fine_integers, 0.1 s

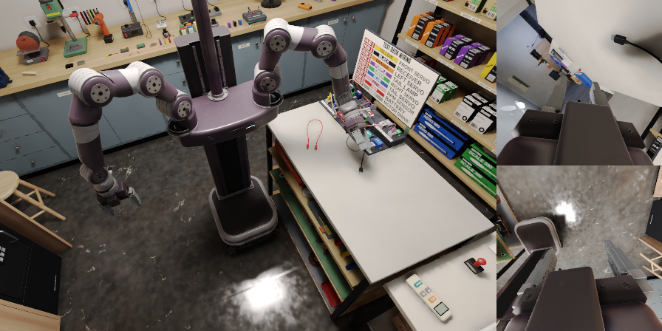R 238 -499 121, 0 0 -100, 0 -100 0, 94. L 378 483 148, 86 1 -50, -32 79 -53, 46. Base. Camera 917 -177 978, -61 17 -78, 36 93 -8
23789,-49898,12067,-31390,-3,20,9400,37804,48291,14822,-6989,20035,-3831,4609,0,0,0

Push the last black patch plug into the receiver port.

23789,-49893,12068,-31402,-1,16,9400,38335,48684,13351,-3432,20380,-3399,4609,-9,3,0
